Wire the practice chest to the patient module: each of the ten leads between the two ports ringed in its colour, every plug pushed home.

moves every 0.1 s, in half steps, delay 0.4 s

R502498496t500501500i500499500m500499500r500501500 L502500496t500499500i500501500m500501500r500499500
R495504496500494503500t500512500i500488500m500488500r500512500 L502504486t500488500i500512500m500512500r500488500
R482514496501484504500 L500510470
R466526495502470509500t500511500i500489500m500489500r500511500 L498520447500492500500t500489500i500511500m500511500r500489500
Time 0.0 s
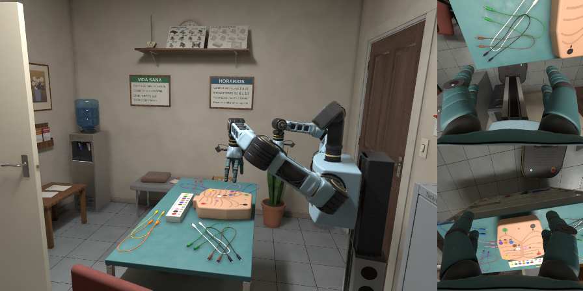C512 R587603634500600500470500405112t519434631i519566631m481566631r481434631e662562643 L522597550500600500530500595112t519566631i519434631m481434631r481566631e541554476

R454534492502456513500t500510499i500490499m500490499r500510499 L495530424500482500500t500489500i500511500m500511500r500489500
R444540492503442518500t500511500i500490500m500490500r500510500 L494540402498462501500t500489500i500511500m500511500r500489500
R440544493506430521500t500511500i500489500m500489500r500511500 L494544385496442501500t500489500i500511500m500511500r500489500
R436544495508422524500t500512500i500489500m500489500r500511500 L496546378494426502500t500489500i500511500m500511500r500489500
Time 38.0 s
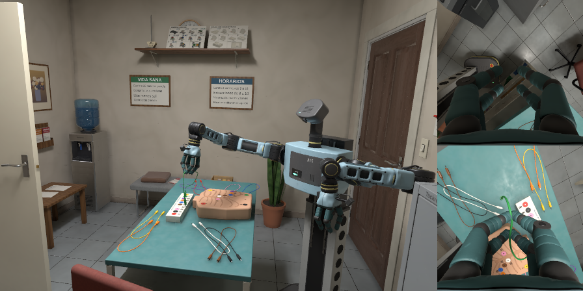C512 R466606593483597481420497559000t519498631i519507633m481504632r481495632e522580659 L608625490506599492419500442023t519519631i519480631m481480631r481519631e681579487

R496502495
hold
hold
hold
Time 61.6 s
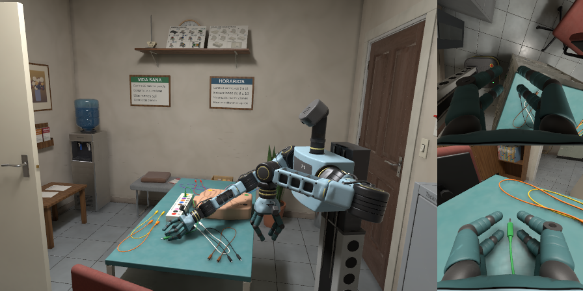C512 R447671554418542461457500590022t518481631i519519631m481520631r481481631e548629625 L547626472501600490401500487023t519519631i519480631m481480631r481519631e610579436

Rt500504500i500495500m500495500r500506500
Rt500504500i500496500m500497500r500501500
Rt500504500i500496500m500499499r500500499
R500500503t500504500
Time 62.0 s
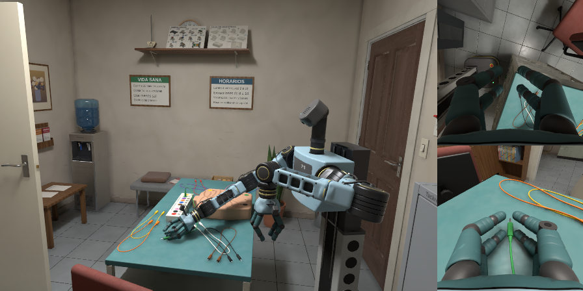C512 R447671554418542461457500590008t518487631i519511631m481514631r481486631e548629625 L547626472501600490401500487023t519519631i519480631m481480631r481519631e610579436

Rt500493500i500510500m500492497r500508497
Rt500492500m500482491r500516492
Rm500481491
Rr500515493
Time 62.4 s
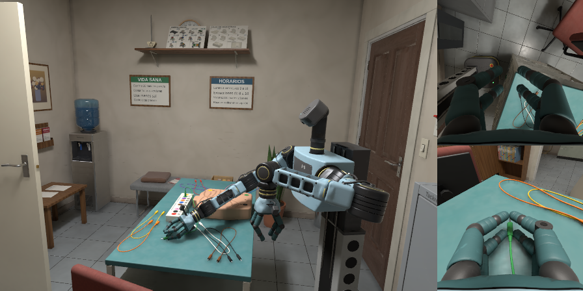C512 R447671554418542461457500590000t518491631i519506631m481512632r481487631e548629625 L547626472501600490401500487023t519519631i519480631m481480631r481519631e610579436

hold
hold
hold
hold
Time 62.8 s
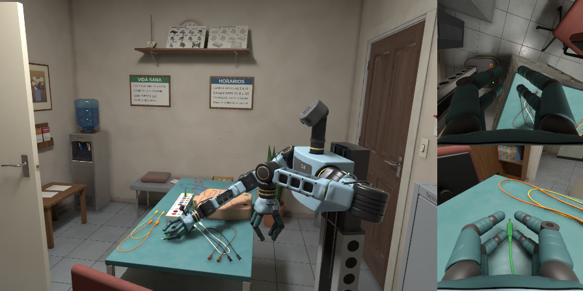C512 R447671554418542461457500590015t518484631i519515631m481510630r481488630e548629625 L547626472501600490401500487023t519519631i519480631m481480631r481519631e610579436

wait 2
R504480502
R505460504502500499500
R509430508505500496500
R515410516512500493500e476450545
R526386525519498488500e472432556
R535372534524498485500e473420558
R543364541528498481500e477414552
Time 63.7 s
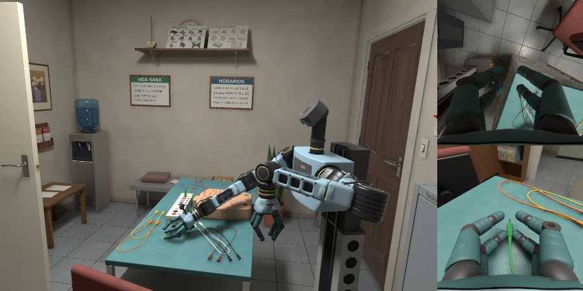C512 R447670554418543462457500590017t518484631i519516631m481510630r481488630e547628627 L547626472501600490401500487023t519519631i519480631m481480631r481519631e610579435

R547360543530496480500e478408541
R552362546532496476500
R557366553535494474500
R569382566536494471500
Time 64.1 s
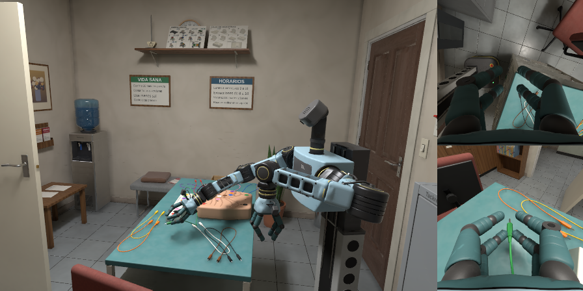C512 R451651558421551466457493590017t518484631i519516631m481510630r481488630e543618636 L547626472501600490401500487023t519519631i519480631m481480631r481519631e610579435

R580400577537492470500
R593430591537492470500
R601454599536490468500
R606478606537490465500e527466557
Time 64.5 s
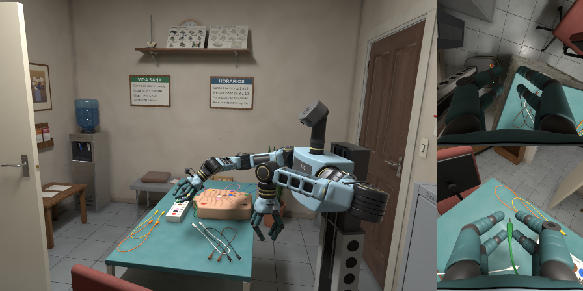C512 R459630565428564474454484587017t518484631i519516631m481510630r481488630e540603643 L547626472501600490401500487023t519519631i519480631m481480631r481519631e610579435

R607492607535490464500e530472557
R607502607534490462500e533482555
R606506606534488462500e538482554 Le497500500
R606506606533488460500e546468555
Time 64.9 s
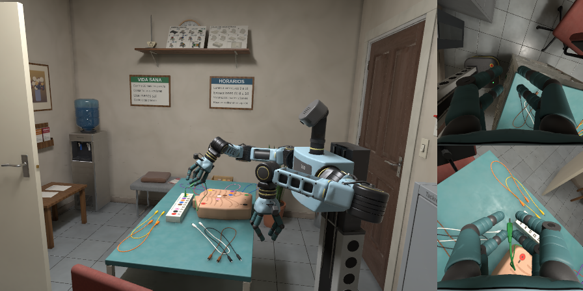C512 R476614581443581489445473579017t518484631i519516631m481510630r481488630e543593651 L547626472501600490401500487023t519519631i519480631m481480631r481519631e610579435

R606506606531488462500e554458559 Le498498501
R607506607529488461500e563458558
R607506607526488461500
R607508607525490459500e567490553
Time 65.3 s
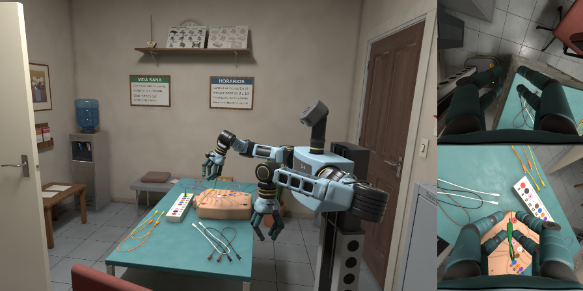C512 R495613600462592503434470569017t518484631i519516631m481510630r481488630e549589662 L547625472501600490401500487023t519519631i519480631m481480631r481519631e610579435

R605508604523490460500e575482551
R595514594519492466500e579476546
R584520582516492471500e576482538
R577530573512494473500e570492530
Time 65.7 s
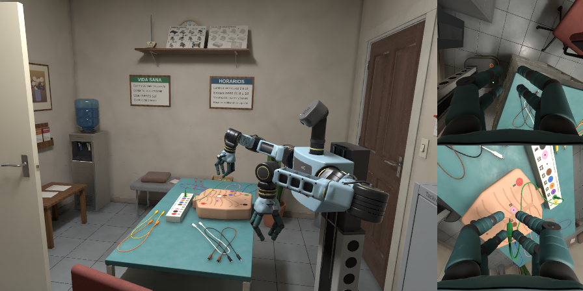C512 R514615619482597518423474558017t518484631i519516631m481510630r481488630e561583673 L547625473501600490401500487023t519519631i519480631m481480631r481519631e610579436

R570556567512494473500e566508528
R565584561512494473500e554530522
R550602547511494474500
R536606531509494478500
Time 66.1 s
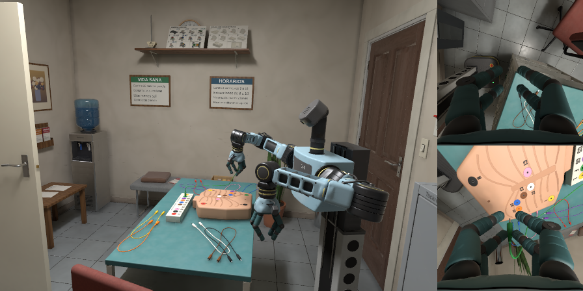C512 R531617636500596529415485551017t518484631i519516631m481510630r481488630e575580681 L547625473501600490401500487023t519519631i519480631m481480631r481519631e610579436

R520594517505496486500
R512578509503498490500
R505558504
R503540500e494510499 Le499500498
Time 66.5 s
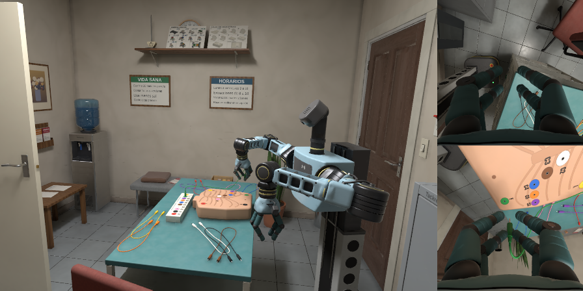C512 R543630647514592536411495546017t518484631i519516631m481510630r481488630e585585686 L547625473501600490401500487023t519519631i519480631m481480631r481519631e610579436

R503522500
R503508500
hold
hold
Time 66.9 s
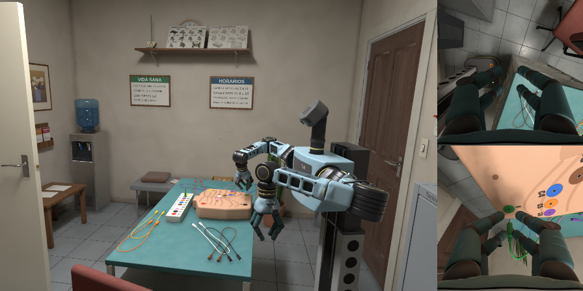C512 R545645650520590539411501545017t518484631i519516631m481510630r481488630e584587686 L547625473501599490401500487023t519519631i519480631m481480631r481519631e610579436

hold
hold
hold
R500500497
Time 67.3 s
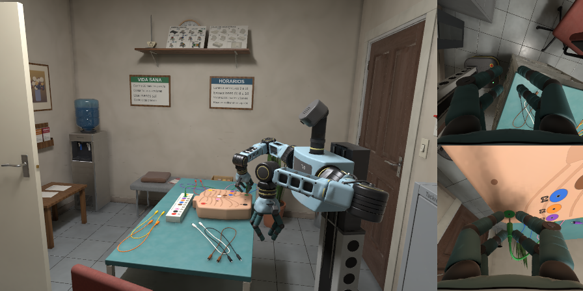C512 R546648650520590539411501545017t518484631i519516631m481510630r481488630e584589686 L547625473501599490401500487023t519519631i519480631m481480631r481519631e610579436

hold
hold
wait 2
R503502500501500502500
R504506499502500503500
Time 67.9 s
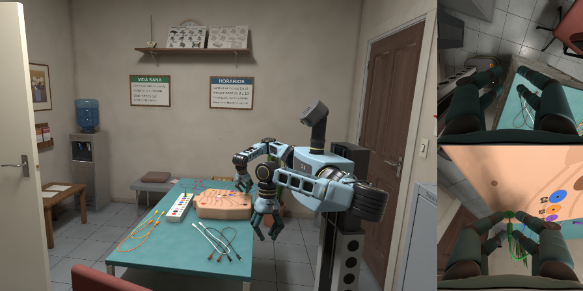C512 R545648650520590539411500545017t518484631i519516631m481510630r481488630e584588686 L547625473501599490401500487023t519519631i519480631m481480631r481519631e610579436

R506510498
R504510499501500504500
R504510499
R503508500
R503508500
R503506500
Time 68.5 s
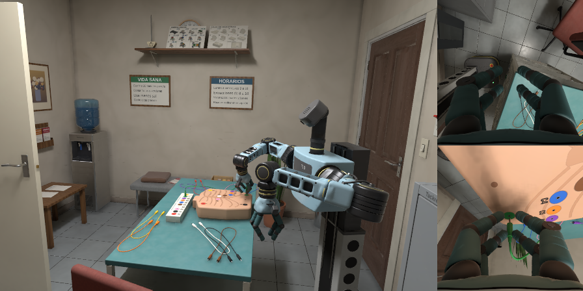C512 R546649649519590540411499545017t518484631i519516631m481510630r481488630e584588686 L547625473501599490401500487023t519519631i519480631m481480631r481519631e610579436

R502506499
hold
hold
hold
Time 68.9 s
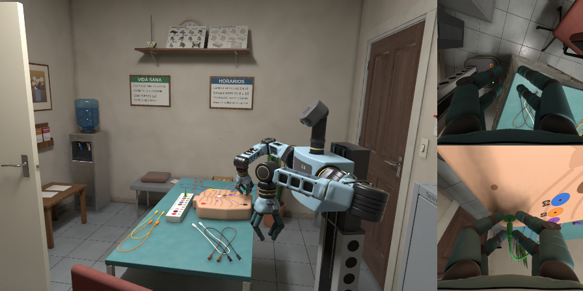C512 R546651649518590540411498545017t518484631i519516631m481510630r481488630e584589686 L547625473501599490401500487023t519519631i519480631m481480631r481519631e610579436

R502504503
R502508503499500498500
R502510503
R502512503
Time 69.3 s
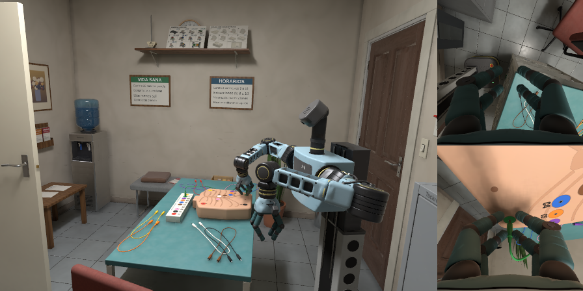C512 R546652649517590540411498545017t518484631i519516631m481510630r481488630e584589686 L547625473501599490401500487023t519519631i519480631m481480631r481519631e610579436

R501514504
R501514504500500500500
hold
hold
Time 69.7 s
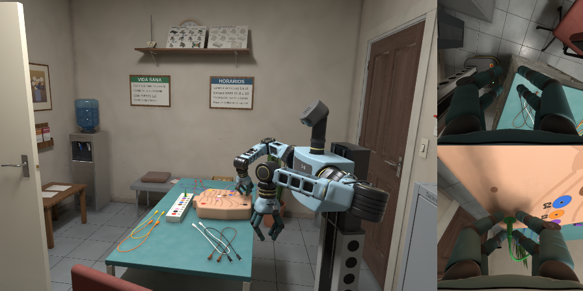C512 R546652649518590540411498545017t518484631i519516631m481510630r481488630e584589686 L547625472501600490401500487023t519519631i519480631m481480631r481519631e610579436

hold
R502504503500500500500m500490496r500509497
R502502503m500498499r500502499
R502500503t500498500i500502500m500502500r500498500
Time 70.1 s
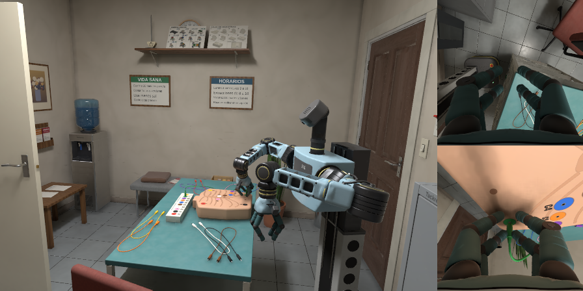C512 R546653649519590540411498545017t518484631i519516631m481509630r481488630e583589685 L547625472501600490401500487023t519519631i519480631m481480631r481519631e610579436

R501496502t500496500i500504500m500504500r500497500
R502492503494500502500i500503500r500497500
R504486502489500506500t500498500
R505484504484500509500m500505500r500497500
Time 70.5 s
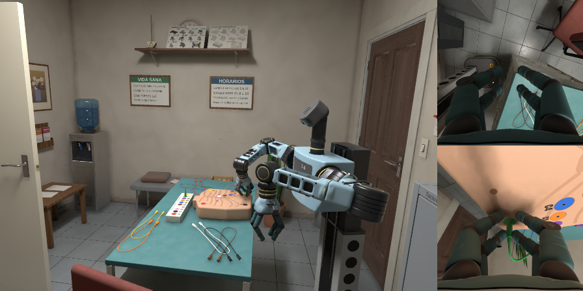C512 R546653649519589541411498545017t518484631i519516631m481510630r481487631e583588685 L547626472501600490401500487023t519519631i519480631m481480631r481519631e610579436

R507484502484500509500m500505501r500497500
R505484504483500508500m500505501
R504486502485500506500r500498500
R504490502489500506500
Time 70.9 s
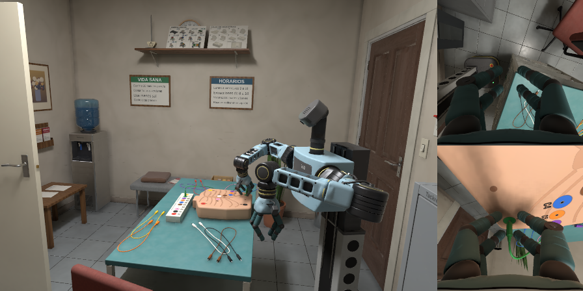C512 R546652650518591538411499545023t518480631i519519631m481513630r481484631e585590686 L547625473501599490401500487023t519519631i519480631m481480631r481519631e610579436

Rm500502500
hold
hold
Rt500503500i500497500m500492500r500508500
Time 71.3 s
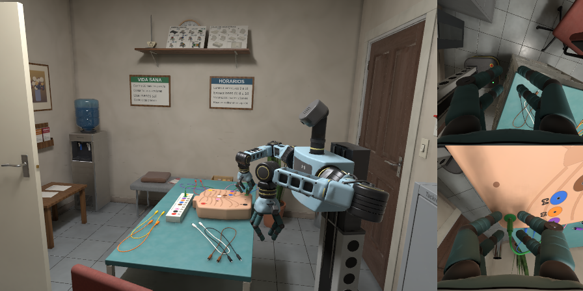C512 R546650650513595528411499545023t518480631i519519631m481518631r481481631e594594688 L547625473501599490401500487023t519519631i519480631m481480631r481519631e610579436

Rm500486498r500514498
Rm500486498r500514498
Ri500499500m500489497r500511497
Rm500490497r500508497
Rm500485494r500513495
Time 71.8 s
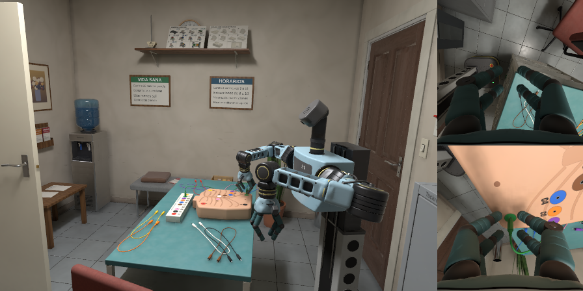C512 R547649650512596526411499545023t518480631i519519631m481519631r481482631e596595688 L547625473501599490401500487023t519519631i519480631m481480631r481519631e610579436

Rm500483493r500517493
Rm500482491r500518491
Rm500481490r500519490
hold
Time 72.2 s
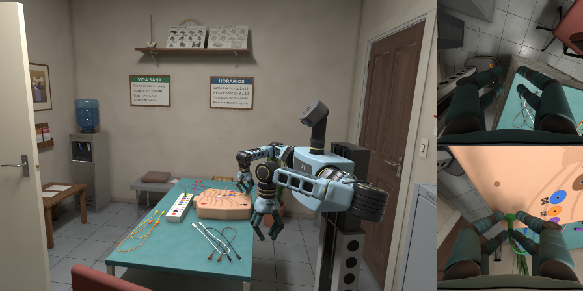C512 R547649650512596526411499545018t518483631i519517631m481509630r481491630e596595688 L547625473501599490401500487023t519519631i519480631m481480631r481519631e610579436

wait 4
R501502502
hold
hold
R502502499
hold
R502508499
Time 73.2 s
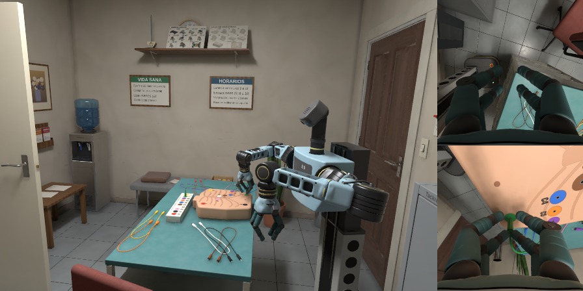C512 R547649650512596526411499545018t518483631i519517631m481508630r481492630e596595688 L547625473501599490401500487023t519519631i519480631m481480631r481519631e610579436

R500514500e496492501
R501520502e494490499
R500524503
R501528504
R500530507m500491496r500510496
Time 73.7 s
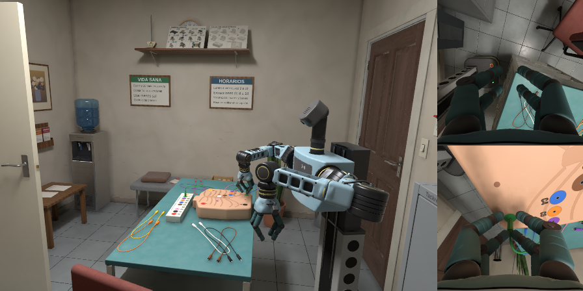C512 R547649650512596527411498545018t518483631i519517631m481508630r481492630e595595688 L547625473501599490401500487023t519519631i519480631m481480631r481519631e610579436

R502524506m500487494r500514494
Rm500484493r500516494
Rm500484493r500515494
hold
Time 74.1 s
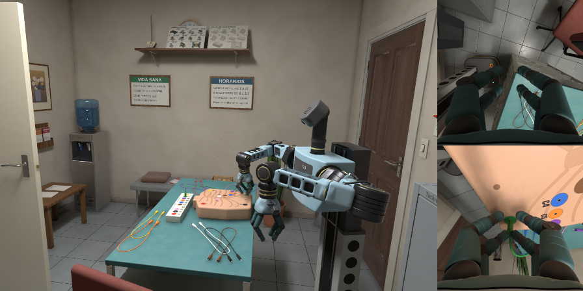C512 R546651650512595527411498545018t518483631i519517631m481508630r481492630e594593688 L548626472501600490401500487023t519519631i519480631m481480631r481519631e610579436

hold
R502520506
R501522504
hold
hold
